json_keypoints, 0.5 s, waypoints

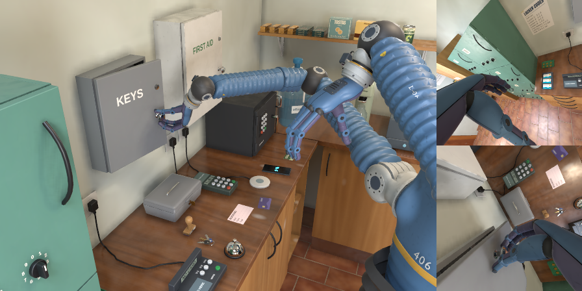R 633 -837 474, 81 -53 -24, -30 -2 -95, 31, tips 15 13 146, 24 60 142, 6 60 142, -10 55 138. L 433 -68 696, 0 0 -100, -100 0 0, 116, tips 15 27 139, 23 -111 142, 6 -111 142, -11 -111 137. Camera 883 561 1092, -29 -83 -47, -94 33 -1
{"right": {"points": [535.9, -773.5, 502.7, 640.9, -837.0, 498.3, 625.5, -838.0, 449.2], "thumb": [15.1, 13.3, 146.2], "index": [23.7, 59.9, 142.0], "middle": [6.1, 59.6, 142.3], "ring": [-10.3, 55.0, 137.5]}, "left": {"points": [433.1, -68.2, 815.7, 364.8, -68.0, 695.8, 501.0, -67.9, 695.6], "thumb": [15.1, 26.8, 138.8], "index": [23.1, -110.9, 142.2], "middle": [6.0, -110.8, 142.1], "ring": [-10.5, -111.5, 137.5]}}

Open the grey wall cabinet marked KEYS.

{"right": {"points": [531.5, -652.5, 500.3, 608.9, -745.3, 489.0, 598.4, -742.6, 454.1], "thumb": [15.7, 45.4, 144.3], "index": [20.3, 39.9, 133.0], "middle": [5.9, 47.1, 136.9], "ring": [-10.3, 54.2, 137.5]}, "left": {"points": [434.5, -69.0, 815.4, 366.2, -68.8, 695.5, 502.4, -68.8, 695.3]}}
